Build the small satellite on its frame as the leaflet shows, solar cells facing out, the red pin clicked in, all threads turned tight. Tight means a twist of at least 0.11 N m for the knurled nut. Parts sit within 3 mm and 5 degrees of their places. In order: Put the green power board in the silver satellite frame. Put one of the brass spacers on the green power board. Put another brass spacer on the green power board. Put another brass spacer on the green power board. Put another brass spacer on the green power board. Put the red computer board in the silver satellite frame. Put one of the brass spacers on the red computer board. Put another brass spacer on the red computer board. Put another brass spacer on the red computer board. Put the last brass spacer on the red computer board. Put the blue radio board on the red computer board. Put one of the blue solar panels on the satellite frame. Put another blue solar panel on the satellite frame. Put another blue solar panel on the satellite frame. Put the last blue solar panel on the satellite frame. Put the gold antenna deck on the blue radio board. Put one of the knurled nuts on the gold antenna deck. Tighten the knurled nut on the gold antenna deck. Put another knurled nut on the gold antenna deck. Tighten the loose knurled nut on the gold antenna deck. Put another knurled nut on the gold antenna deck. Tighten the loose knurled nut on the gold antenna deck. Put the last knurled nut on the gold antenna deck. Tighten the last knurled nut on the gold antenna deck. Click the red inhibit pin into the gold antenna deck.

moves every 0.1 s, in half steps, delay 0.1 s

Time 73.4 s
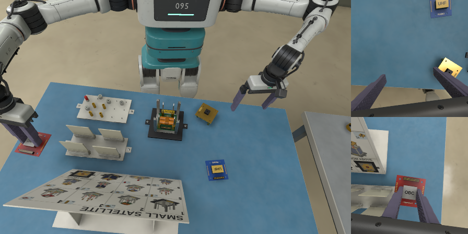C559 R396658316496598483401499517035e386603401 L589661359500600500401500489128e635587418

R601484536
R601488536501498497500
R602490535
R600490534502498499500
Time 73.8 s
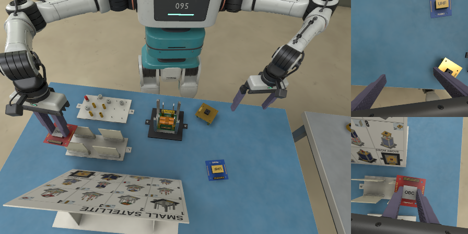C559 R418655324497598482401500516035e386603401 L589661359500600500401500489128e635587418

R600492534e516494476
R600492534502498499500e519492474
R601492536502496499500
R601494536
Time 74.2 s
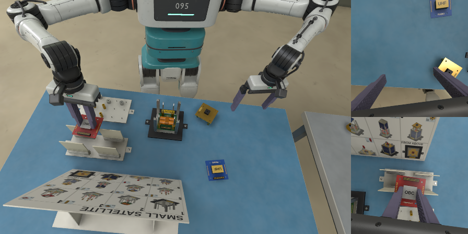C559 R440653331497598483401499514035e390602395 L589661359500600500401500489128e635587418

R600496534
R600498534500498500500
R600498534
R598498535502498499500
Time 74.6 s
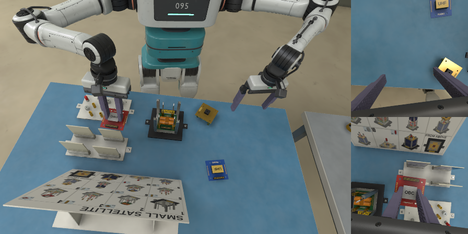C559 R462653339497598483401499513035e399603386 L589661359500600500401500489128e635587418

R600500534501496497500e558494454
R600500534e565494457
R600502534e572496457
R598504535500498500500e574494460
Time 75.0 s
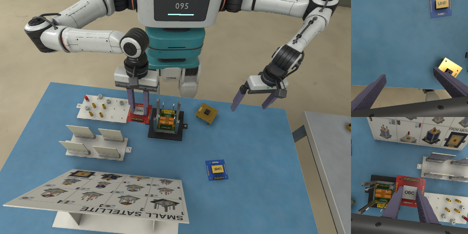C559 R483653346498598483401500511035e413602376 L589661359500600500401500489128e635587418

R595506535e581500463
R587508530502496499500e575502472
R566512522
R539512513
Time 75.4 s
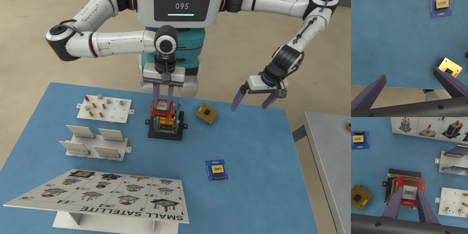C559 R502655353498599483400499509035e429601369 L589661359500600500401500489128e635588418

R516508507
R504504502
hold
hold
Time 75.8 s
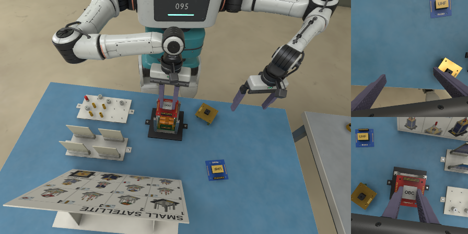C559 R504656354498599483400500509035e431602369 L589661359500600500401500489128e635588418

hold
R502502499
R504508500498498501500
R504510500
R503510501
R500510500
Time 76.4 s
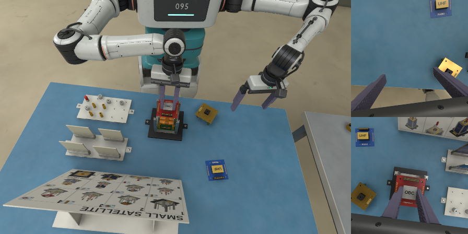C559 R505658354498598483400499508035e432603369 L589661359500600500401500489128e635588418

R500512500
R500508500
hold
hold
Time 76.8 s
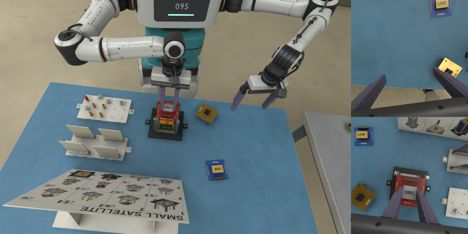C559 R505660354498598483400499508035e432604369 L589661359500600500401500489128e635588418

R500518500
R500538500
R500550500
R500554500
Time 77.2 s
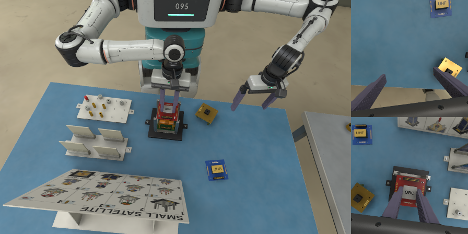C559 R505665354498598483400499508035e431607369 L589661359500600500401500489128e635588418

R500550500499500498500
R500540500
R498530501
R500520500
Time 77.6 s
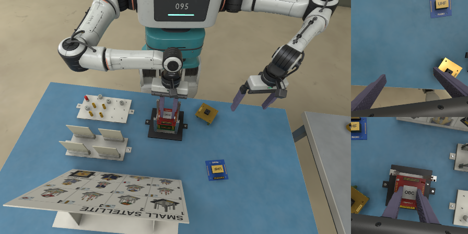C559 R505675354499598483400500508035e430612370 L589661359500600500401500489128e635588418

R500510500
hold
hold
R500500500500500500510
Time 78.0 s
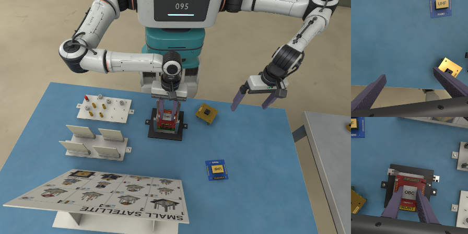C559 R504677354499598482400500508035e430613370 L589661359500600500401500489128e635588418

R500500500500500500507
hold
hold
hold
hold
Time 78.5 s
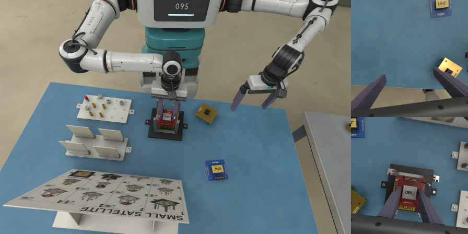C559 R505677354499598482400500508042e430613370 L589661359500600500401500489128e635588418

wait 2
R500488500
R500476500
R500462500
R497452499
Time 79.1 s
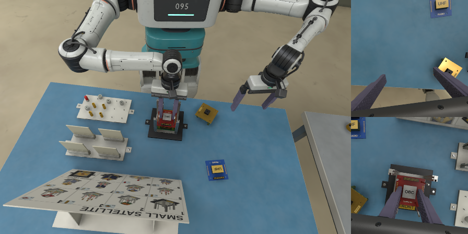C559 R504674354499598483400500508042e430611369 L589661359500600500401500489128e635588418

R475458502503494501500
R449470506507488500500
R422484507507486500500
R405496508507486500482
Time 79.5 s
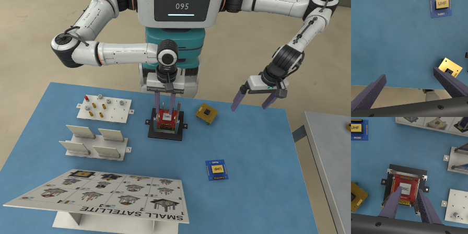C559 R497665354500599485400500503042e420607373 L589661359500600500401500489128e635588418

R401506508507488500500
R401510508507488500500
R401512508506488501500
R399514509506488501500e426494566
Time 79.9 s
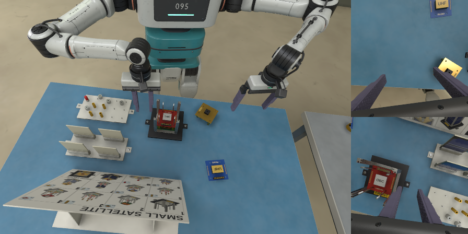C559 R475667356501599490400501493034e400608385 L589661359500600500401500489128e635588418

R402516510506488501500e431494570
R401518508506488501500e439496572
R401520508507488503500e447496569
R403522507507488503500e452496570
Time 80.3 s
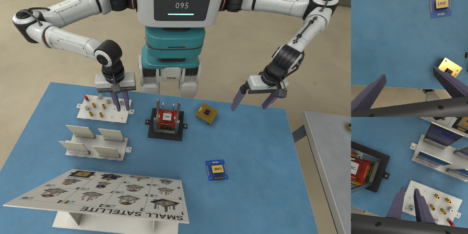C559 R454670358501600494401500484024e386607401 L589661359500600500401500489128e635588418

R408524508506488501500e462496567
R417528507506488501500
R441528504504490502500
R466522502504492502500
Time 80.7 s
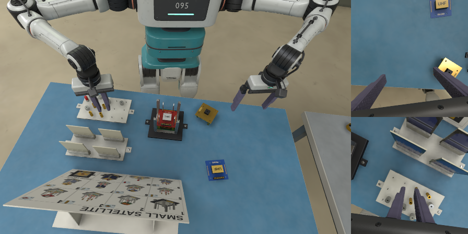C559 R435676360501600498403501475024e379606413 L588661359500600500401500489128e635587418

R484512501
hold
hold
hold
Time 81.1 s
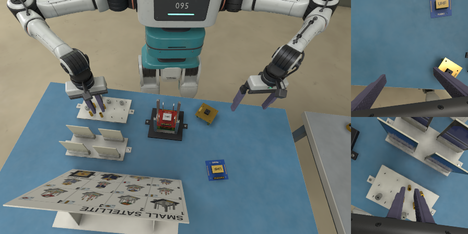C559 R432678360500600500404500472024e379606414 L589661359500600500401500489128e635587418

hold
hold
R502498499
hold
R502500499
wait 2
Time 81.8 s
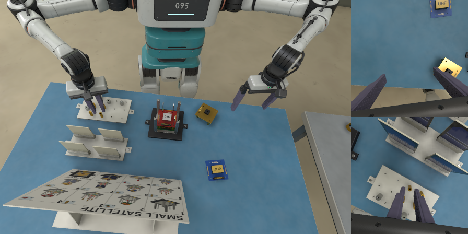C559 R432678360500600500404500472024e379606414 L589661359500600500401500489128e635587418

R500512500
R500524500
R498530501
R500528500
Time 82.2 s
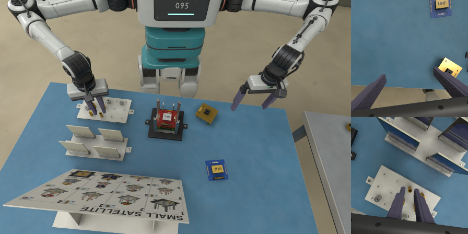C559 R432682360500600500404500472024e379607414 L589661359500600500401500489128e635587418

R500524500
R500516500
R500508500
hold
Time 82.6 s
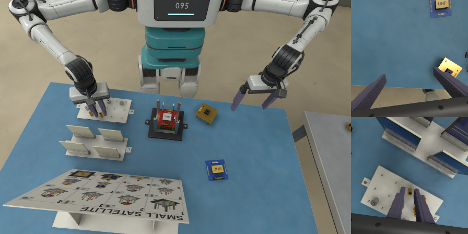C559 R432686360500600500404500473024e380608413 L589661359500600500401500489128e635587418

hold
R500500500500500500476
hold
hold
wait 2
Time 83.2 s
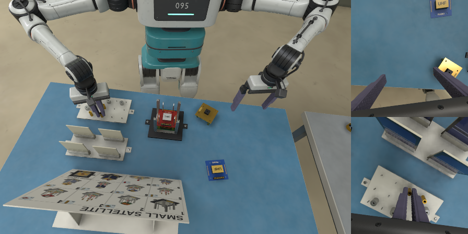C559 R432686360500600500404500473010e380608413 L589661359500600500401500489128e635587418

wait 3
R500486500
R503470501501498502500
R522456501501494502500
R545448500500488500500
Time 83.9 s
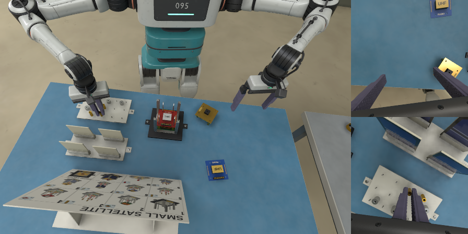C559 R433682360500600500404500471010e380608412 L589661359500600500401500489128e635587418

R568446502500486500500
R582448503500486500500e534490438
R587454502500486500500e539490435
R589456503502486499500
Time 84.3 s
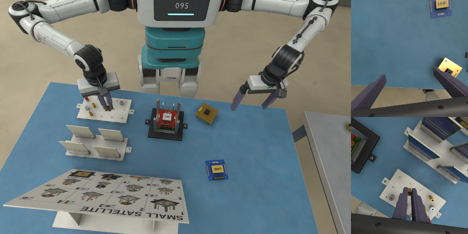C559 R448670360499600499408499462010e387606400 L589661359500600500401500489128e635587418

R592460503502486499500
R591460502500486500500
R594462502500486500500
R594464502501486497500
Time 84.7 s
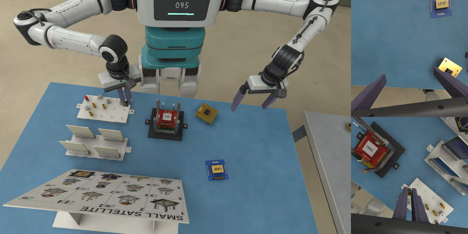C559 R468661361499600500412499452010e401605385 L589661359500600500401500489128e635587418

R594466502501486497500e574478444
R594468502500486500500
R592474503500484500500
R584480502499484498500
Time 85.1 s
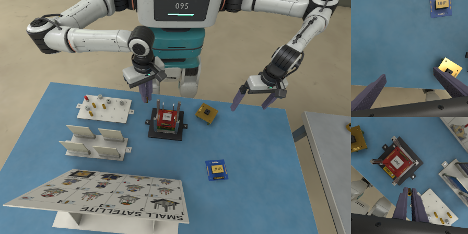C559 R488654361499600500418500443010e418600373 L589661359500600500401500489128e635587418

R560492502499488498500
R536502501499490498500
R516506499
hold
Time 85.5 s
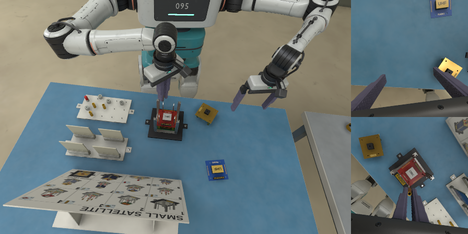C559 R500653362500600500423500436010e427600370 L589661359500600500401500489128e635587418

hold
hold
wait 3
R498500501
hold
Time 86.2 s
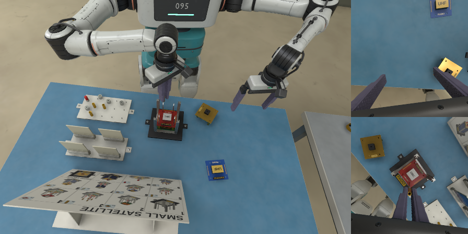C559 R500653362500600500424500436010e427600370 L589661359500600500401500489128e635587418

hold
hold
R500508500
R500518500
R498524501
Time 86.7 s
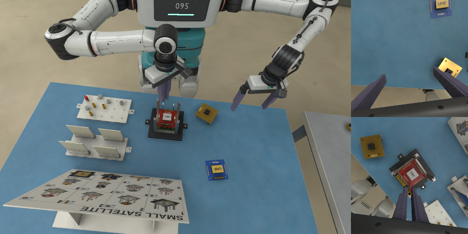C559 R500655362500600500423500436010e426601370 L589661359500600500401500489128e635587418

R498524501
R500532500
R500542500
R500548500
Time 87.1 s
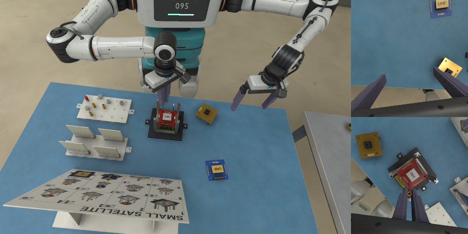C559 R500662362500600500423500436010e426605370 L589661359500600500401500489128e635587418

R500550500
R500544500
R500534500
R500526500
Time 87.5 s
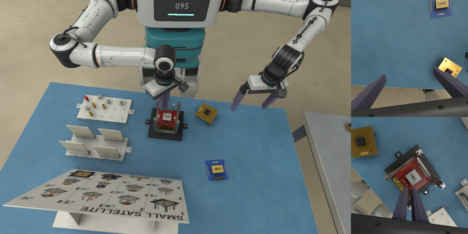C559 R500672362500600500424500436010e425609371 L589661359500600500401500489128e635587418

R500518500
R500510500
hold
hold
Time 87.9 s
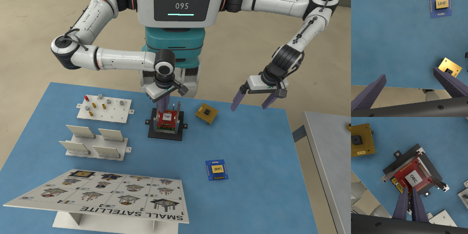C559 R500674362500600500424500436010e425611371 L589661359500600500401500489128e635587418

R500500500501500502510
R500500500500500500506
R500500500500500500500
hold
hold
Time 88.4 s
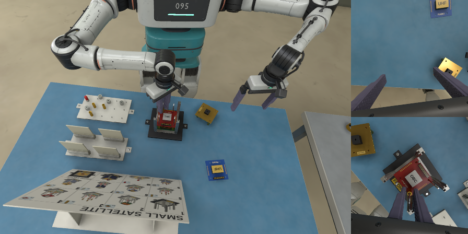C559 R500674362500600500424500436020e425611371 L589661359500600500401500489128e635587418

hold
hold
hold
R500490500
R500476500
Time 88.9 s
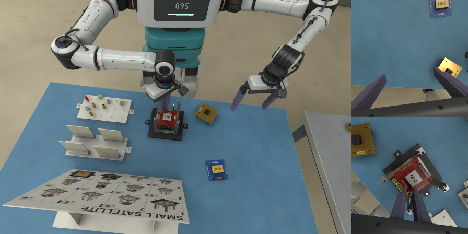C559 R500673362500600500424500436016e425610371 L589661359500600500401500489128e635587418

R500460500
R500446500
R500440500
R496442500500502500500
